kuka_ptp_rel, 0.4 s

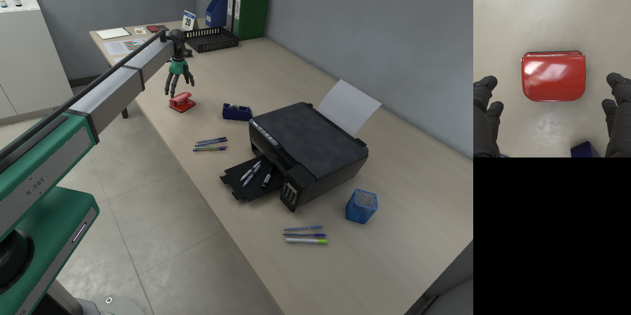R joints -87 256 256 0 -90 21, 94 991 102, 0 0 -100, 40 92 0, 126, tips 18 -74 147, 18 74 147, -18 74 147, -18 -74 147. Torso joints 768. Camera 543 -143 816, -8 71 -70, 98 19 9

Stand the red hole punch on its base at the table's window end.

PTP_REL {A1 -0.18, A2 1.3, A3 1.3, A4 0.00, A5 0.01, A6 0.18}
